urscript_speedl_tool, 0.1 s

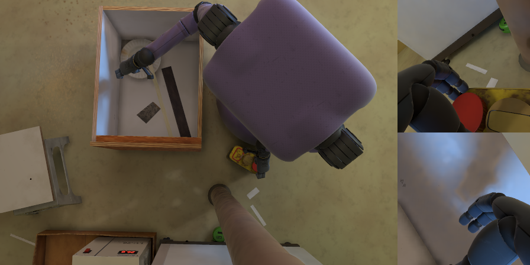R -324 1447 411, -11 99 12, -96 -7 -26, 63, tips 17 1 106, 26 80 107, 7 80 107. L 288 1583 -24, -1 100 0, -22 0 98, 64, tips 17 -1 106, 26 -80 107, 7 -80 107. Camera 1787, 0 100 9, 100 0 0

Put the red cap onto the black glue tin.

speedl(in_tool([0.000, 0.000, 0.000, 0.00, 0.00, 0.00]), a=5) # right
rq_move(61) # right
set_thumb([0.000, 0.000, 0.000]) # right
set_index([0.000, 0.000, 0.000]) # right
set_middle([0.000, 0.000, 0.000]) # right
speedl(in_tool([-0.002, -0.001, -0.016, 0.00, 0.00, 0.00]), a=5) # left
rq_move(61) # left
set_thumb([0.000, 0.000, 0.000]) # left
set_index([0.000, 0.000, 0.000]) # left
set_middle([0.000, 0.000, 0.000]) # left
